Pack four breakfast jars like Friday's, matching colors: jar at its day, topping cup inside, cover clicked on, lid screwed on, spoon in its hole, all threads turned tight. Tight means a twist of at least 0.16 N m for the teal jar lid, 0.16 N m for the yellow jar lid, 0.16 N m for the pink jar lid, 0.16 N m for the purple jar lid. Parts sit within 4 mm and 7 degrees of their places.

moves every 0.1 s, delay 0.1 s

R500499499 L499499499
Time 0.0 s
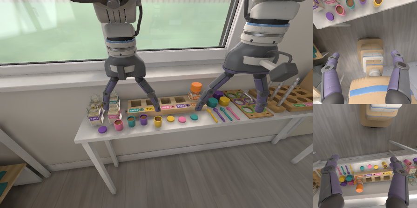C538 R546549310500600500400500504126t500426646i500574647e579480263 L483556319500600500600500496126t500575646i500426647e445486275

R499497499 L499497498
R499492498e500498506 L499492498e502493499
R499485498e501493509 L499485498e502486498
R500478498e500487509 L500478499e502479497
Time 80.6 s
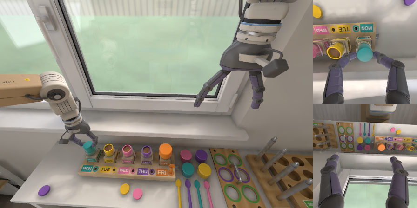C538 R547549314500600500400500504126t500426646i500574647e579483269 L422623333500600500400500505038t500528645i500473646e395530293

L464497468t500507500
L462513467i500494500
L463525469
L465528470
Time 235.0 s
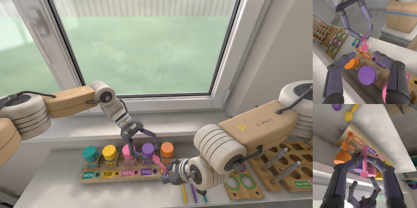C538 R512625306468587538432507427006t500489646i500511646e579541298 L495615320563566459426535443044t500530646i500470646e422551303

hold
L507503492t500495500i500505500
L514509485
L520514480t500495500
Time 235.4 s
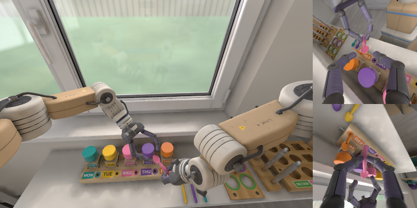C538 R512625305468587538432507427006t500489646i500511646e579541298 L497616318563566459426535443039t500528646i500472646e422552302

L523515479t500495500i500505500
L519512483t500495500i500505500
L513507488t500495500
L506502493t500495500i500505500
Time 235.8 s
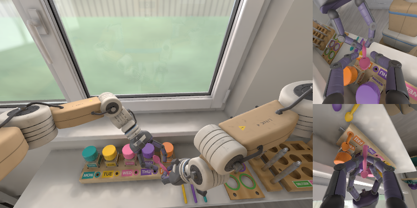C538 R512625305468587538432507427006t500489646i500511646e579541298 L505622311563566459426535443027t500521646i500478646e423558301

Lt500495500i500504500
Lt500495500i500504500
Lt500495500i500505500
Lt500495500
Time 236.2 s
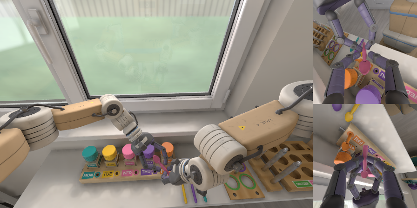C538 R512625306468587538432507427006t500489646i500511646e579541298 L506623310563566459426535443016t500515646i500482646e424559301

Lt500495500i500505500
Lt500495500i500505500
Lt500499500i500501500
Lt500494497i500509496
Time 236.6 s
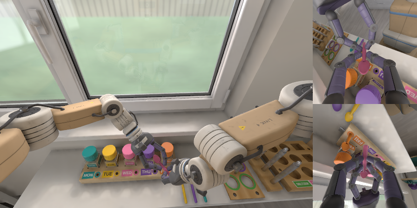C538 R512625305468587538432507427006t500489646i500511646e579541298 L506623310563566459426535443008t500511647i500486647e424559301

Lt500489494i500518492
Lt500484492i500523488
hold
Li500522489
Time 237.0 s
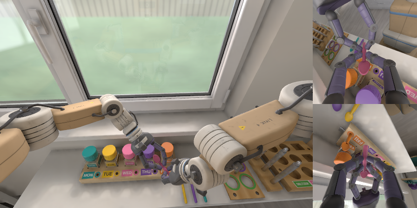C538 R512625306468587538432507427006t500489646i500511646e579541298 L506623310563566459426535443005t500509645i500488646e424559301

Lt500490496i500515494
L499499499t500494498i500509497
hold
Lt500493497i500510496
L500499499
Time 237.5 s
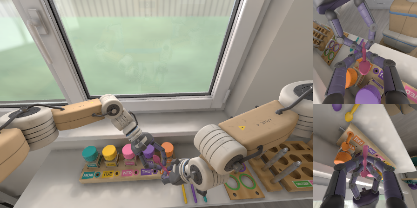C538 R512625306468587538432507427006t500489646i500511646e579541298 L506623310563566459426535443006t500510646i500487646e424560301

hold
hold
R501498498t500503499i500496499 L499498499
R502497497t500501500i500499500 L498497499502501501500
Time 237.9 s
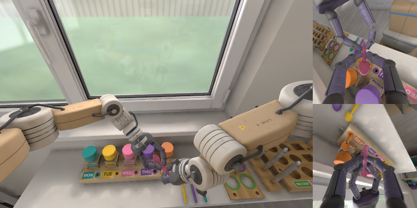C538 R512625306468587538432507427006t500489646i500511646e579541298 L506623311563566459426535443006t500510646i500487646e424560301

R508494492t500498500i500502500 L493496500511504505500
R515491486499501500500t500494500i500506500 L488496500521507510500
R527493483495506499500t500491500i500508500 L482496500531512516500
R536498484489512499500 L479496500536516521500e504462506
